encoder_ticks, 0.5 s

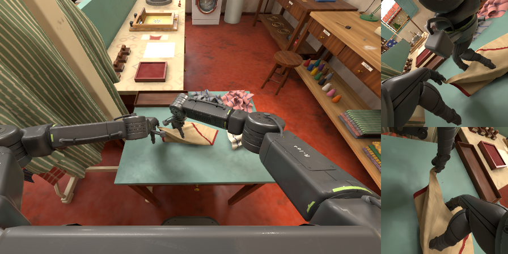R joints 63 2 -87 59 59 -66 31, 529 56 828, -34 -20 -92, 79 46 -40, 68, tips 12 -1 104, 20 80 105, 5 80 106, -9 34 56, -18 33 50. L joints 65 50 -95 117 26 -68 82, 488 158 888, 0 0 -100, -100 1 0, 75, tips 12 5 105, 20 -83 106, 5 -83 105, -8 -34 55, -18 -33 50. Torso joints 780. Base. Head 0 54. Camera 127 2 1440, 58 0 -82, 0 -100 0
2770,2070,1053,2715,2717,1297,2398,68,12,-1,104,20,80,105,5,80,106,-9,34,56,-18,33,50,2792,2612,968,3374,2348,1278,2986,75,12,5,105,20,-83,106,5,-83,105,-8,-34,55,-18,-33,50,780,0,0,2048,2048,2668

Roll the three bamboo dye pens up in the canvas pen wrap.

2766,2092,1051,2758,2709,1288,2418,68,12,-1,104,20,80,105,5,80,106,-9,34,56,-18,33,50,2792,2612,968,3373,2348,1277,2986,75,13,4,105,20,-83,105,5,-83,105,-8,-34,55,-18,-33,50,780,0,0,2048,2050,2667
